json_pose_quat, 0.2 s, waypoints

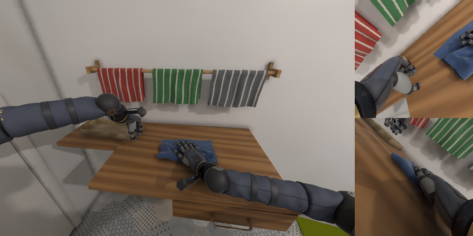R 571 7 759, 43 21 -88, 79 37 48, 28, tips 55 105 73, 27 144 96, 4 153 102, -17 145 97, -40 123 85. L 610 236 874, 0 0 -100, -100 8 0, 27, tips 15 -26 124, 21 -67 125, 4 -68 126, -12 -68 122, -28 -70 109. Base. Head 5 28. Camera 140 8 1227, 88 8 -47, 9 -100 0
{"right": {"position": [0.571, 0.007, 0.759], "rotation": [0.131, 0.519, 0.818, 0.210], "gripper": 0.028, "thumb": [0.055, 0.105, 0.073], "index": [0.027, 0.144, 0.096], "middle": [0.004, 0.153, 0.102], "ring": [-0.017, 0.145, 0.097], "little": [-0.040, 0.123, 0.085]}, "left": {"position": [0.610, 0.236, 0.874], "rotation": [0.000, -0.678, 0.735, 0.000], "gripper": 0.027, "thumb": [0.015, -0.026, 0.124], "index": [0.021, -0.067, 0.125], "middle": [0.004, -0.068, 0.126], "ring": [-0.012, -0.068, 0.122], "little": [-0.028, -0.070, 0.109]}, "base": [0.000, 0.000, 0.000], "head": [0.088, 0.489]}

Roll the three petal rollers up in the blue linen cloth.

{"right": {"position": [0.579, 0.008, 0.755], "rotation": [0.128, 0.520, 0.819, 0.205], "gripper": 0.029, "thumb": [0.055, 0.104, 0.074], "index": [0.026, 0.143, 0.096], "little": [-0.040, 0.122, 0.086]}, "left": {"thumb": [0.015, -0.025, 0.125], "middle": [0.004, -0.068, 0.125]}}
